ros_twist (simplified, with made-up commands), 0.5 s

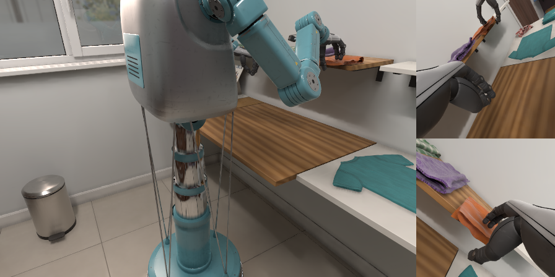R 558 -166 1171, 41 1 -91, 91 1 41, 64, tips 15 7 125, 21 86 126, 4 86 125. L 431 159 1094, 20 -17 -97, -74 62 -26, 0, tips 11 -45 120, 23 -47 124, 2 -51 126. Base. Camera -379 -839 1328, 45 79 -41, 87 -50 -2

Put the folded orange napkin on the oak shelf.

right_twist: {linear: {x: -0.002, y: 0.000, z: 0.065}, angular: {x: 0.00, y: 0.26, z: 0.00}}
right_gripper: {position: 0.064}
right_thumb: {thumb_x: 0.000, thumb_y: 0.000, thumb_z: 0.000}
right_index: {index_x: 0.000, index_y: 0.000, index_z: 0.000}
right_middle: {middle_x: 0.000, middle_y: 0.000, middle_z: 0.000}
left_twist: {linear: {x: 0.000, y: 0.000, z: 0.000}, angular: {x: 0.00, y: 0.00, z: 0.00}}
left_gripper: {position: 0.000}
left_thumb: {thumb_x: 0.000, thumb_y: 0.000, thumb_z: 0.000}
left_index: {index_x: 0.000, index_y: 0.000, index_z: 0.000}
left_middle: {middle_x: 0.000, middle_y: 0.000, middle_z: 0.000}
cmd_vel: {linear: {x: 0.000, y: 0.000}, angular: {z: 0.000}}
